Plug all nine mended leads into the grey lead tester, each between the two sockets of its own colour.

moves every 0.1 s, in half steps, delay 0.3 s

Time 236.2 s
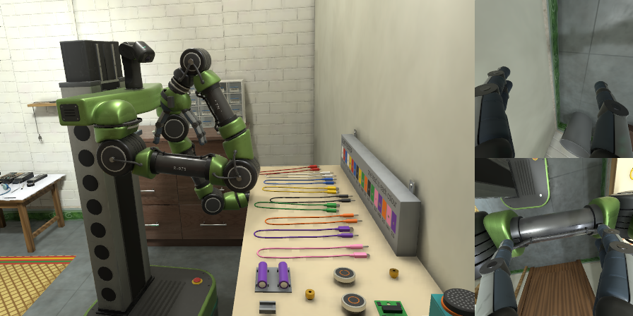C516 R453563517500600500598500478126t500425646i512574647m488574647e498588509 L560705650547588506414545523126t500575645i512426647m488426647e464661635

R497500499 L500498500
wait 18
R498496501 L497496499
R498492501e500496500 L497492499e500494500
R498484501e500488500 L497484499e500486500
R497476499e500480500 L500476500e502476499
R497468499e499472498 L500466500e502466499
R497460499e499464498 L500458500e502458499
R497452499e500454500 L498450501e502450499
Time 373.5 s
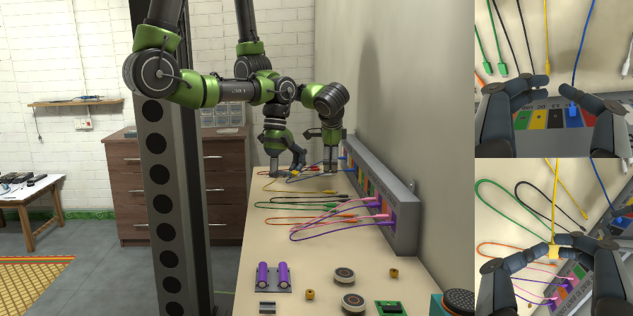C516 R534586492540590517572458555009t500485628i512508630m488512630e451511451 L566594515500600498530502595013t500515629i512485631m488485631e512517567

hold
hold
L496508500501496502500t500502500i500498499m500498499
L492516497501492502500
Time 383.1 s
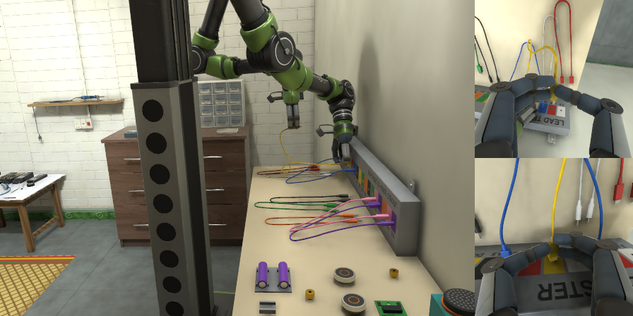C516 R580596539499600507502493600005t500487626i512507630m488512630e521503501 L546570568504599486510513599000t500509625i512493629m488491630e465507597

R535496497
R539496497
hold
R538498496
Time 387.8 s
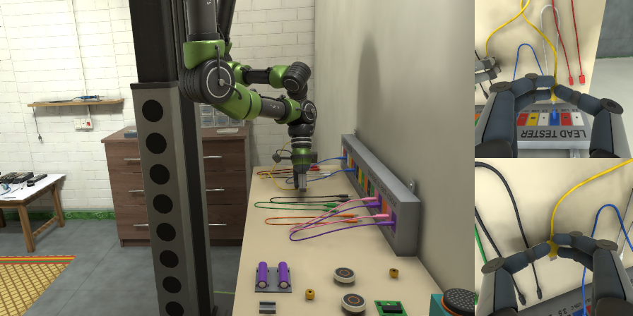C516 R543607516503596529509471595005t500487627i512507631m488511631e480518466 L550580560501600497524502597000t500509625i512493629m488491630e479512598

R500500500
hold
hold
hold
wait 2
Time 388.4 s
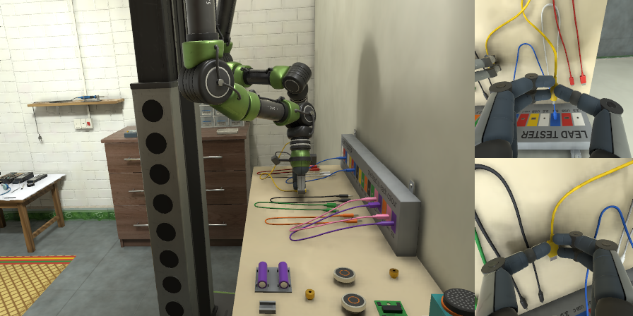C516 R542608516503595530509470595005t500487627i512507631m488511631e479518466 L550580560501600497524502597000t500509625i512493629m488491630e479512598

L500500500
hold
Rt500503499i500497499
L498500501
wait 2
R498502501491500500500t500502499i500498499m500495497
R499504503483500502500t500501500i500499500m500499500
R497508504477500503500t500499500i500501500m500501500
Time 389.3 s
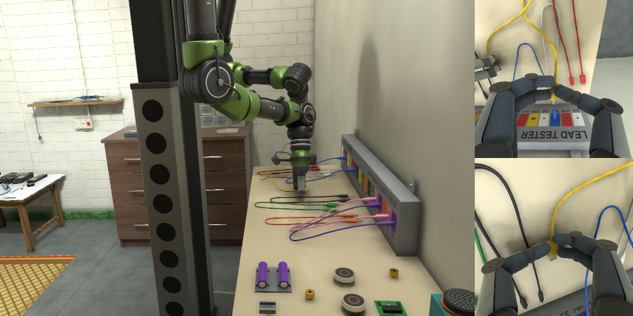C516 R542608516503595530509470595005t500487627i512507631m488511631e480518466 L550580560501600497524502597000t500509625i512493629m488491630e479512598

R497508504474500502500t500497500i500503500m500503500
R497510504472500503500
R499510503472500503500m500502500
R499510503472500503500
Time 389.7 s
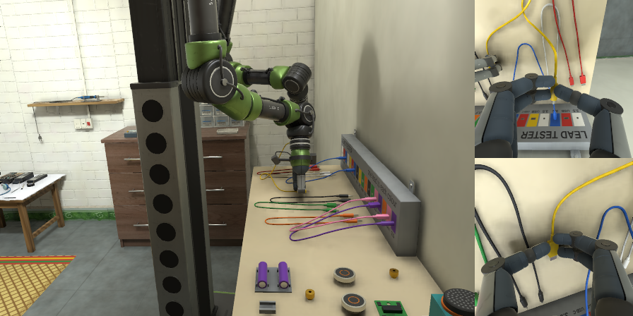C516 R542609516503597523509477597006t500486627i512507631m488512631e482518468 L550580560501600498524502597000t500509625i512493629m488491630e479512598

R499508503474500502500
R498508501480500501500
R498506501
Ri500501501
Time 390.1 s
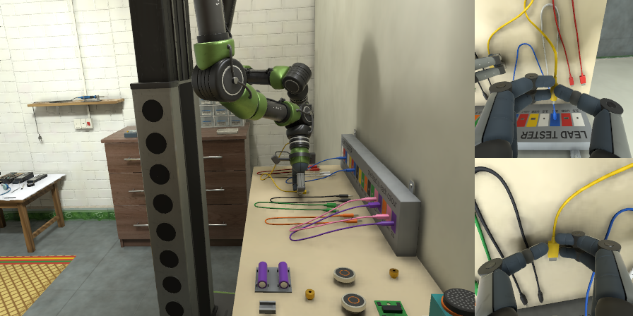C516 R542610517501600507510493599011t500484627i512510631m488514631e489518475 L550580560501600497524502597000t500509625i512493629m488491630e479512598

hold
hold
Rt500497503m500497501
Rm500496501
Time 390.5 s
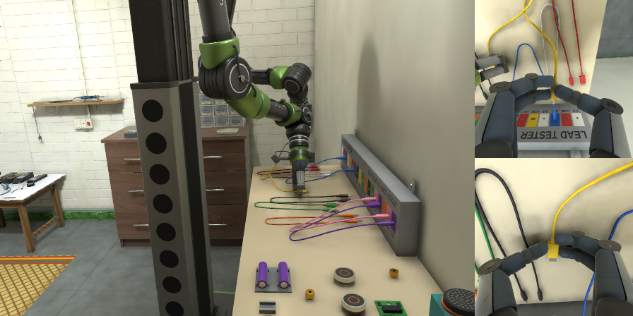C516 R542610517501600500510500600011t500483627i512509630m488514630e490517477 L550580560501600497524502597000t500509625i512493629m488491630e479512598

Ri500501501
Rt500499501i500499500m500500499
Rt500502500i500497499m500499499
Rt500505498i500495498m500497498
Rt500506498i500495498m500495498
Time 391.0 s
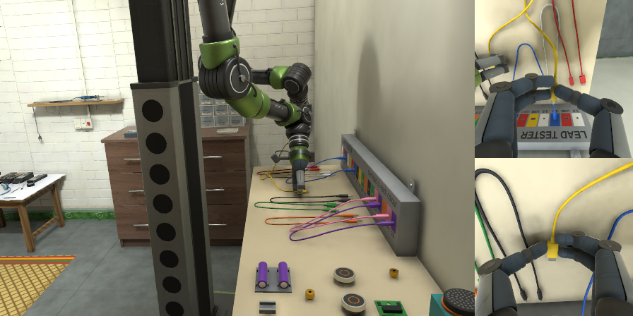C516 R542610517501600500510500600011t500483628i512510630m488512631e491517478 L550580560501600497524502597000t500509625i512493629m488491630e479512598

hold
hold
hold
hold
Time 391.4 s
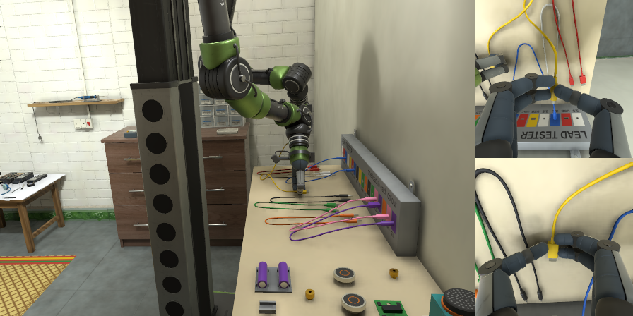C516 R542610517501600500510500600009t500484627i512508630m488512630e491517478 L550580560501600497524502597000t500509625i512493629m488491630e479512598

R498500496
R498496496
R496488497
R497480499
R497472499
R500466500
R500470500
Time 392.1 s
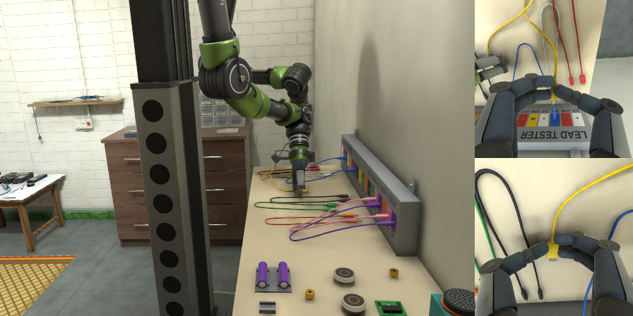C516 R542609517500600500510500600009t500484627i512509630m488512630e490517477 L550580560501600497524502597000t500509625i512493629m488491630e479512598

R499476498
hold
hold
hold
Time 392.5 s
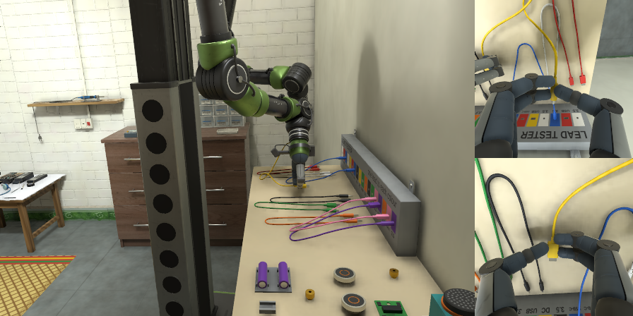C516 R542605517501600500510500600009t500484627i512509630m488512630e489518476 L550580560501600497524502597000t500509625i512493629m488491630e479512598

hold
R502490499502496499500 L504494507499498503500
R506478499505494497500 L509488518
R515456499511488494500 L519480531496496505500
R525436500516484492500 L525472543495494507500
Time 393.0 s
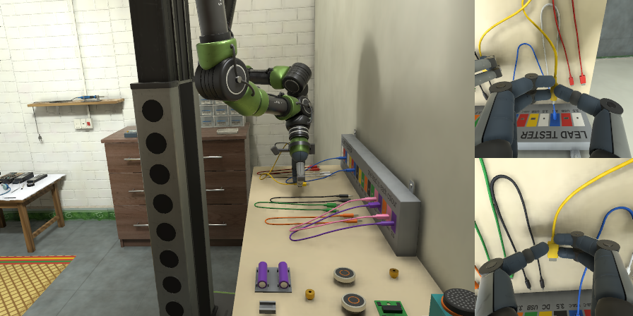C516 R542604517500600500510500600009t500484627i512509630m488512630e488518475 L550580560501600497524502597000t500509625i512493629m488491630e479512598

R540410506519480490500 L533466555493490508500
R554394517519478490500 L541462564494488510500
R582406540519480492500 L553458574495484512500
R605436562514486497500 L561456581499482514500
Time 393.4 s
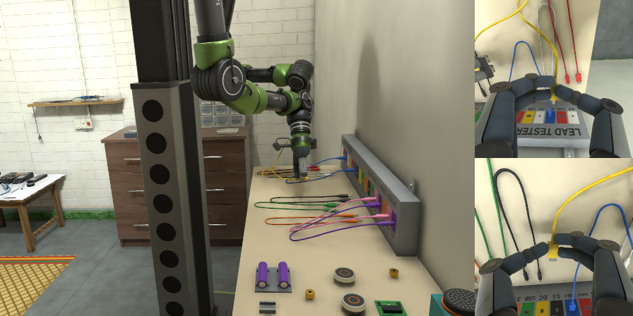C516 R544598517502600505504495600009t500484627i512509630m488512630e486518472 L552578564498600496522505597000t500509625i512493629m488491630e477512594

R613486576504494503500 L560458584501482515500
R604528581494502506500 L555462579503484514500
R579550576486506507500 L542472566503486510500
R555552566481510508500 L527482551504490507500
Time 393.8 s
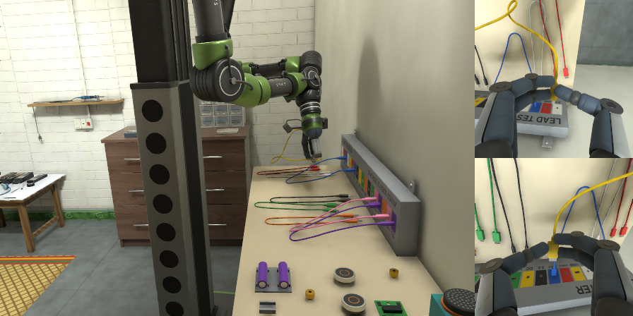C516 R555584522505599515494485599009t500484627i512509630m488512630e488518473 L559572574493599492514509599000t500509625i512493629m488491630e478514584

R533542550483508507500 L512488536505492504500
R520530537484506504500 L504492525504494503500
R511520521488504502500 L499496516
R507512514 L498498510503498501500
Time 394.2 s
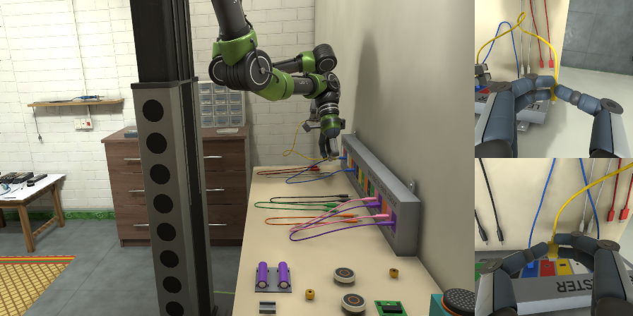C516 R570590534502599510496490599009t500484627i512509630m488512630e505513489 L567567586487599492506509599000t500509625i512493629m488491630e487516578

R508508507496502500500
R510508502
R511506499
R508506498
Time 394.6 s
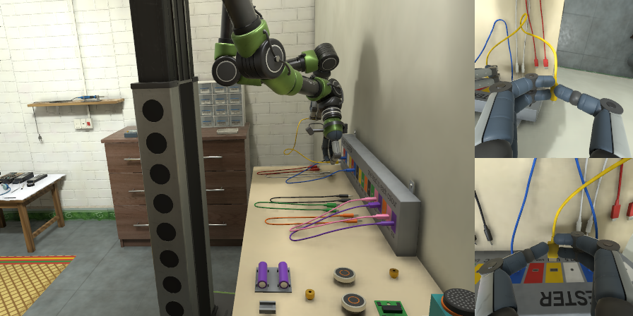C516 R573594539500600502499498600009t500484627i512509630m488512630e514507499 L568566589485599493503508600000t500509625i512493629m488491630e489517577

R506502499500500500500
hold
hold
hold
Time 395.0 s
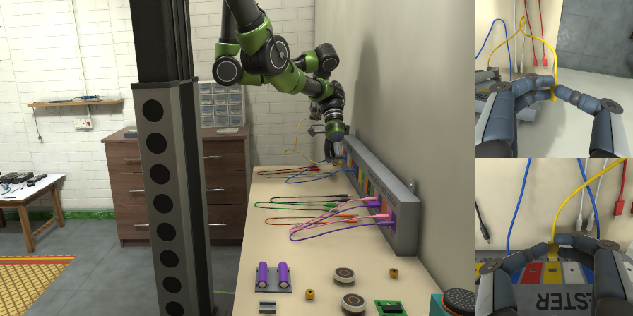C516 R574596539500600501499499600009t500484627i512509630m488512630e517505501 L568566590485599493503507600000t500509625i512493629m488491630e489517577

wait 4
L498498496
hold
hold
hold
R505500497 L497498499
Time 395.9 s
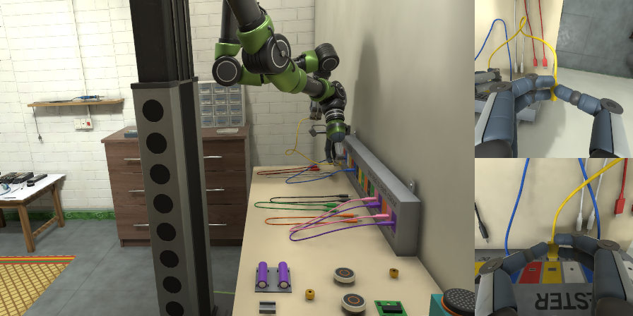C516 R575596539500600501499499600009t500484627i512509630m488512630e518505502 L568566590485599493503507600000t500509625i512493629m488491630e489517577

R513500495
R520498494501500502500
R522498495
R520498496
R518498495
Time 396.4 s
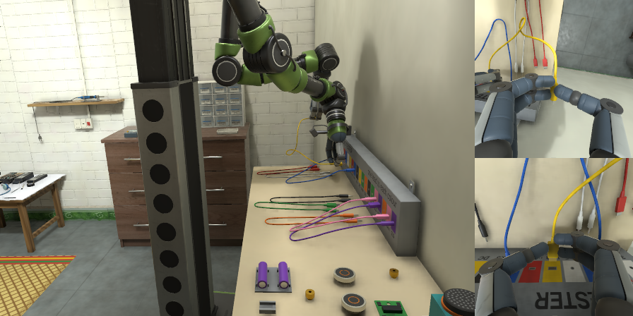C516 R577596539499600501499499600009t500484627i512509630m488512630e519504503 L568566589485599493503507600000t500509625i512493629m488491630e489517577

R512498496
R508498498
hold
hold
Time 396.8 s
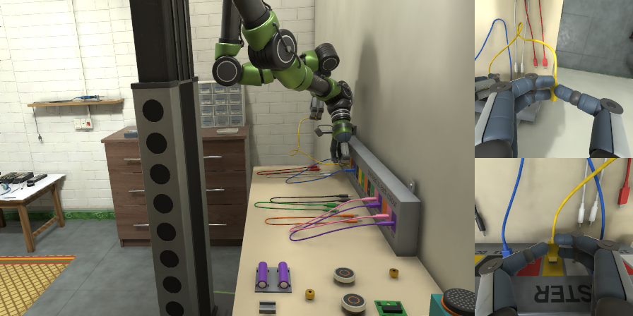C516 R580596539499600502499498600009t500484627i512509630m488512630e522502504 L568566589485599493503507600000t500509625i512493629m488491630e489517577

hold
hold
R504498498
hold
R506496499
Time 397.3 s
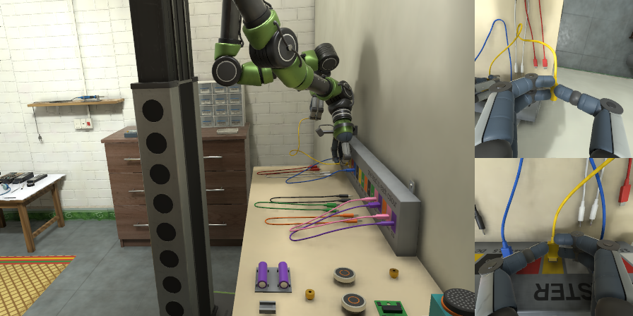C516 R580596539499600502499498600009t500484627i512509630m488512630e523501504 L568566589485599493503507600000t500509625i512493629m488491630e489517577

R508496498
hold
hold
hold
R506498499t500506497i500494497m500494497
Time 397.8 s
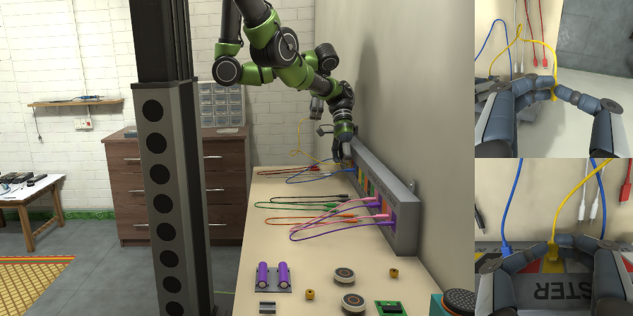C516 R581596538499600501499499600009t500484627i512509630m488512630e523501504 L568566590485599493503507600000t500509625i512493629m488491630e489517577

R508498498
R512498498
R515496499
R515496499
hold
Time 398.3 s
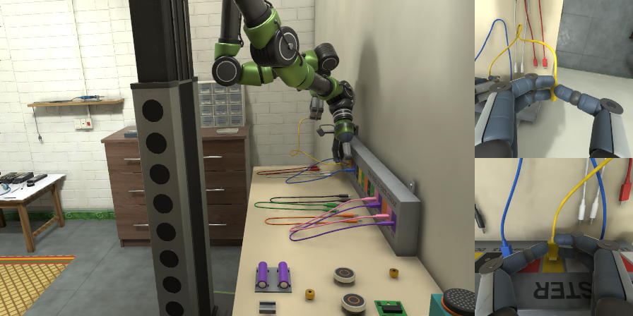C516 R581596538498600501499499600008t500485627i512508630m488512630e524500505 L568566590485599493503507600000t500509625i512493629m488491630e489517577

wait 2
R514496497t500508496i500492496m500492496
R519496497t500512493i500489494m500489494
R523496497t500513492
R529496498i500488493m500488493
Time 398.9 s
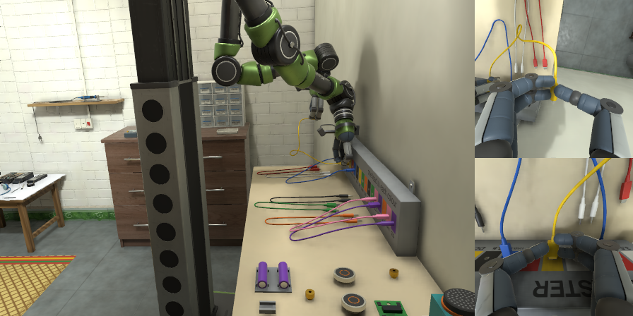C516 R581596539498600501499499600008t500485627i512509630m488512630e525499505 L567566590485599493503507600000t500509625i512493629m488491630e489517577

R533494498
R535494497
hold
hold
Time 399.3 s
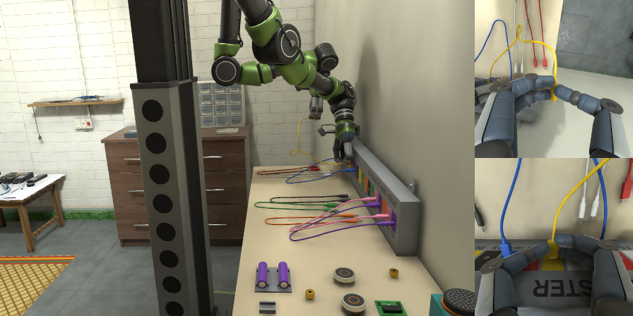C516 R582596538498600501499499600007t500486626i512509630m488512630e526498506 L567566590486599493503507600000t500509625i512493629m488491630e489517577

R528496497
R527496495
R523496497
R520496499
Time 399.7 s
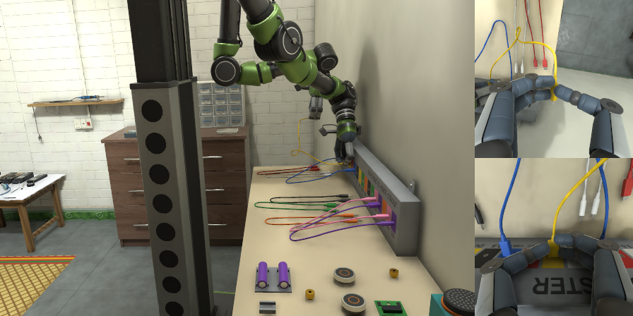C516 R583596538498600501499499600007t500486626i512508630m488512630e527497507 L567566590486599493503507600000t500509625i512493629m488491630e489517577

R518496500
hold
hold
hold
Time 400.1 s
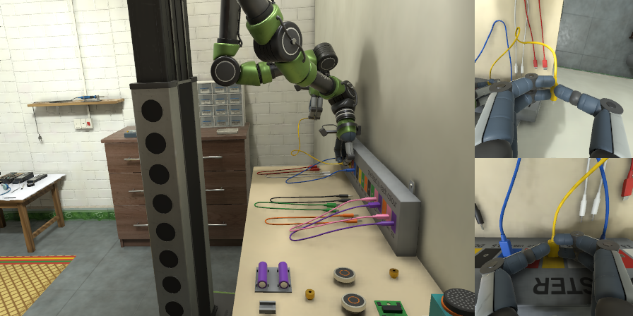C516 R583596538498600501499499600007t500486626i512508630m488512630e527498506 L567566590486599493503507600000t500509625i512493629m488491630e489517577

hold
Rt500510494i500490494m500489494
Rt500505498i500497497m500495497
Rt500498502i500506500m500503500
Rt500496503i500509501m500505500
Rt500495503i500509501m500505500
Ri500509501m500504500
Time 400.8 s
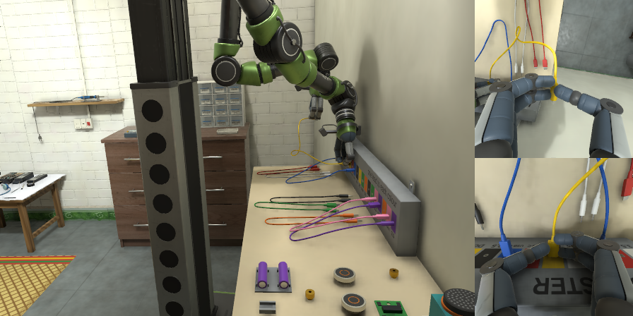C516 R583596538498600501499499600008t500486627i512509630m488512630e527498506 L567566590486599493503507600000t500509625i512493629m488491630e490517577

R513494502i500509502m500502500
R502492504t500500501i500507502
R490490503t500501500i500501501
R488482502i500498500m500500501
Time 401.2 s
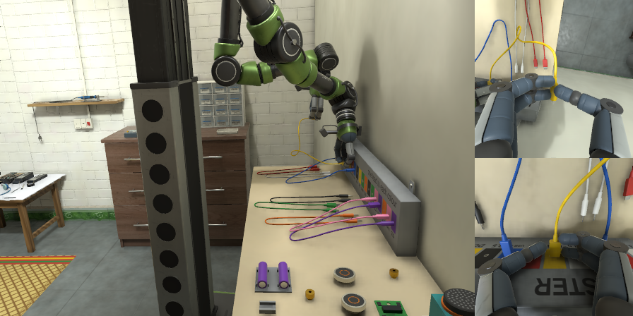C516 R583596538499600501499499600020t500481630i512518630m488518630e527498506 L567566589485599493503507600000t500509625i512493629m488491630e490517577

R485476501i500497499
R482470500m500499500
R481468499i500498500 L494496497
R481470494502500499500 L492496493499500498500
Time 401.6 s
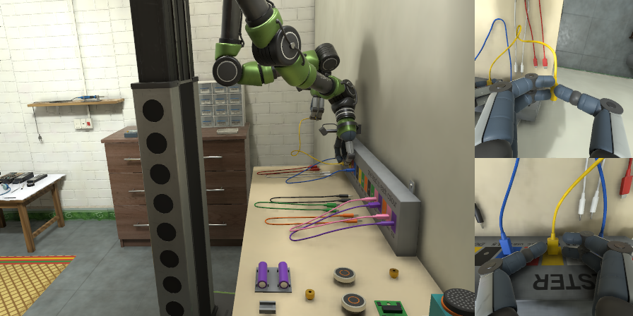C516 R583595538499600502499498600020t500482630i512520631m488518631e525500505 L568566589485599493503507600000t500509625i512493629m488491630e490517577

R481470485506498499500 L488494486498504496500
R477468474510496497500 L484492479497506495500
R472466447512496496500 L474496464498512492500
R460472412512494496500 L460504442498516488500
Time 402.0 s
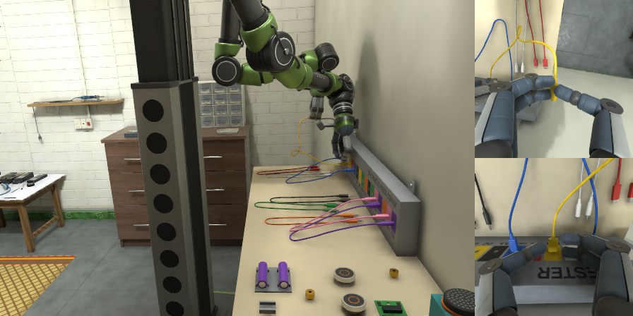C516 R580590538499600502499498600019t500482630i512518631m488517631e520503502 L568566589486599493503508600000t500509625i512493629m488491630e489517577

R456484383510496497500 L450518418499522485500
R458502369504500498500 L443534397501526484500
R468520375497508499500 L445544391501526484500
R479536391491514500500 L453546394501524486500
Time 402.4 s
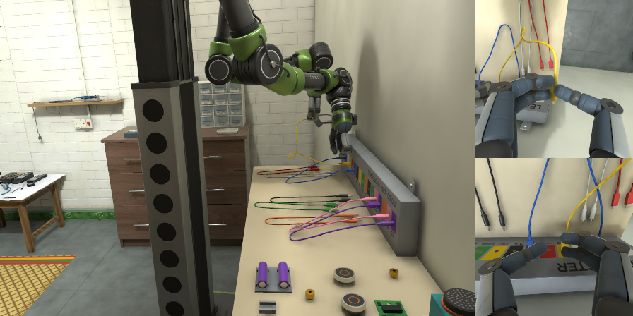C516 R576585530501600508497492600018t500482630i512517631m488517631e511511492 L564566583490599493510508599000t500509625i512493629m488491630e484516578

R491544414489516501500 L462544407503520489500
R499544437489516501500 L470538421503516492500
R503538455490514503500 L476530438503512494500
R505528470492510502500 L482522453502508495500
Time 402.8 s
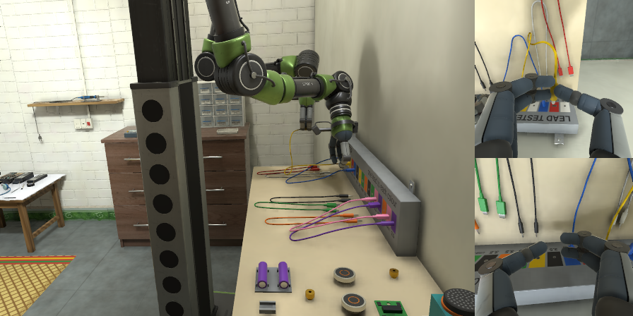C516 R572588511501600507501493600018t500482630i512517631m488517631e500516480 L556572566497600495524505597000t500509625i512493629m488491630e477513589

R504520482 L486514469501506497500
R500512491497504499500 L491508482
R498506496
hold
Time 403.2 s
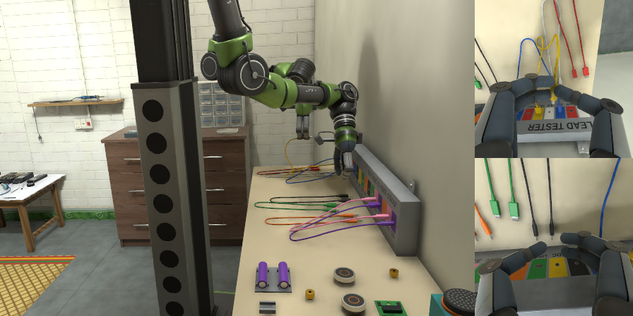C516 R573594504500600502508498600018t500482630i512517631m488517631e501516479 L553577557501600497530502595000t500509625i512493629m488491630e481513596

hold
hold
hold
R497504499500506500500i500499500m500499500
R494510501500514500500
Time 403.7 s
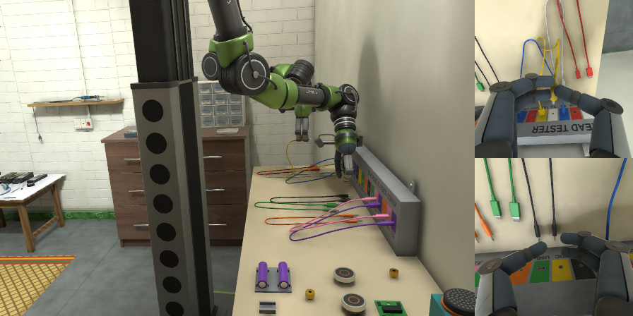C516 R573596503501600502509498600018t500482630i512517631m488517631e501515479 L553578555501600497531503595000t500509625i512493629m488491630e482513597

R492522502500522500500
R490532503500528500500
R491546505500528500500
R490554503501524502500
R492554502
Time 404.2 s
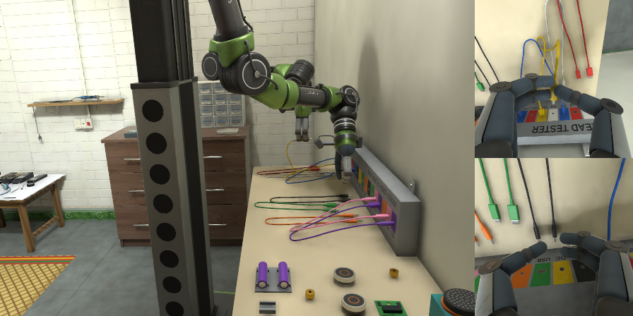C516 R572597503501600502515498599018t500482630i512516631m488516631e502515480 L553578555501600497531503595000t500509625i512493629m488491630e482513597

R496548500500508500500
R497538499
R498528501
hold
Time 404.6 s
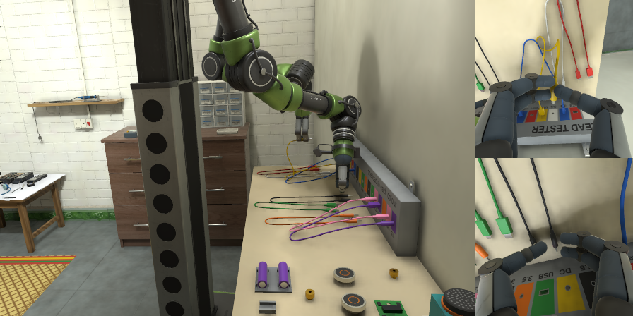C516 R571605504500600502528498596018t500482630i512516631m488516631e507514482 L553578555501600497531503595000t500509625i512493629m488491630e482513597

R498508501
hold
R498506501t500500501
hold
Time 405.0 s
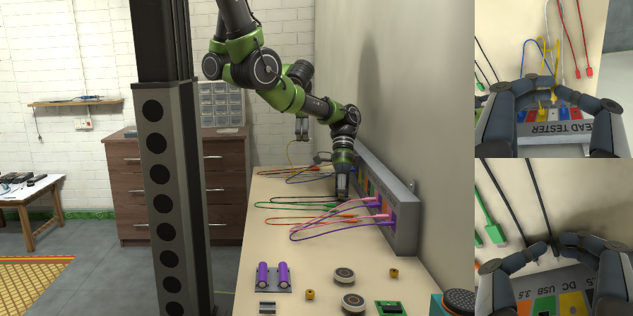C516 R571610504500600501529499596017t500482629i512516631m488516631e509513483 L553578555501600497531503595000t500509625i512493629m488491630e482513597

Rt500500502
Rt500503502i500496500m500496500
R498506501504500500500i500495500m500495500
R498506501506500499500t500504501i500495500m500495500
R498508501513500495500t500504501i500495500m500495500
R497508499521500493500i500495500m500495500
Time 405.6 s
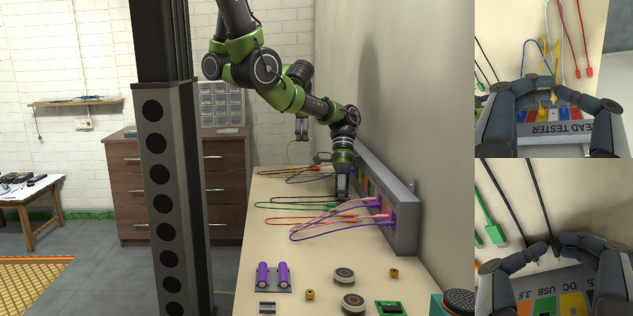C516 R571610503500600501529499596016t500483628i512516631m488516631e510513483 L552578555501600497531503595000t500509625i512493629m488491630e482513597

R496510497528500492500t500498502i500495500m500499500
R496512497529500491500t500498502i500499500
R496512497523500492500t500506497i500494496m500493496
Rt500514492i500488492m500486491
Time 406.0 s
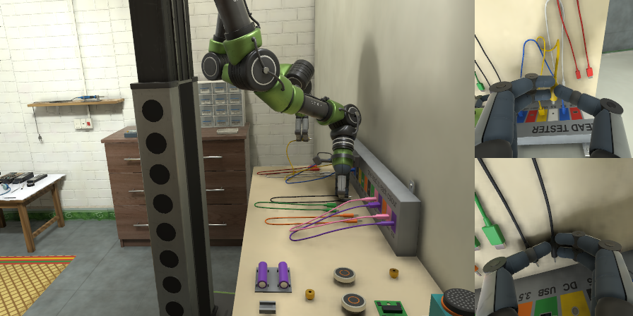C516 R571610503502600506529494595005t500488628i512510631m488511631e507514482 L552578555501600497531503595000t500509625i512493629m488491630e482513597

Rt500518487i500483488m500481487
Rt500515490m500483489
Rt500513491i500485490
Rt500514491
